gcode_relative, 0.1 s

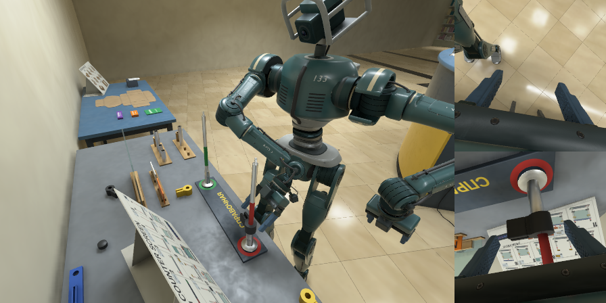R 446 67 132, 67 -24 -71, 33 95 -1, 100. L 230 400 167, -44 7 -90, 17 99 0, 82. Base. Camera 895 388 721, -61 -60 -52, -70 71 0

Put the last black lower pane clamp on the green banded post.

T1 G91 G1 X-11.9 Y5.0 Z4.6 A0.3 B2.3 C0.0 S100.1
